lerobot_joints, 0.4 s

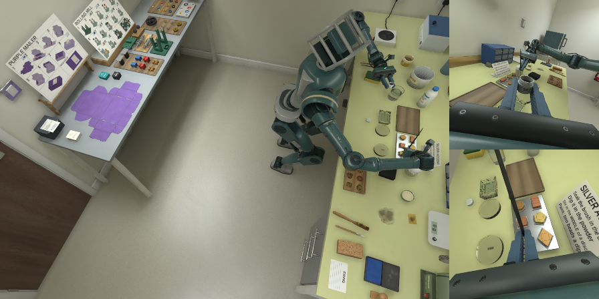R joints 74 48 -63 68 -63 85 108, 554 -238 878, 0 70 -71, 100 0 0, 4. L joints 88 75 -99 135 -137 -6 -142, 401 85 975, 43 -90 -6, -90 -43 0, 24. Torso joints 264. Base. Camera -57 -1132 2184, -22 42 -88, 94 32 -8
{"right_j1.pos": 73.6, "right_j2.pos": 48.2, "right_j3.pos": -63.4, "right_j4.pos": 67.9, "right_j5.pos": -62.7, "right_j6.pos": 85.4, "right_j7.pos": 107.7, "right_grip.pos": 4, "left_j1.pos": 87.7, "left_j2.pos": 74.7, "left_j3.pos": -99.5, "left_j4.pos": 135.0, "left_j5.pos": -137.3, "left_j6.pos": -5.7, "left_j7.pos": -141.9, "left_grip.pos": 22, "t1.pos": 263.6, "forward.pos": 0.0, "left.pos": 0.0, "turn_left.pos": 0.0}

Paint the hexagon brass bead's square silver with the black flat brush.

{"right_j1.pos": 72.1, "right_j2.pos": 51.3, "right_j3.pos": -63.1, "right_j4.pos": 73.4, "right_j5.pos": -62.3, "right_j6.pos": 83.6, "right_j7.pos": 109.4, "right_grip.pos": 0, "left_j1.pos": 87.8, "left_j2.pos": 74.7, "left_j3.pos": -99.6, "left_j4.pos": 135.0, "left_j5.pos": -137.3, "left_j6.pos": -5.8, "left_j7.pos": -141.8, "left_grip.pos": 0, "t1.pos": 263.5, "forward.pos": 0.1, "left.pos": 0.2, "turn_left.pos": 0.0}
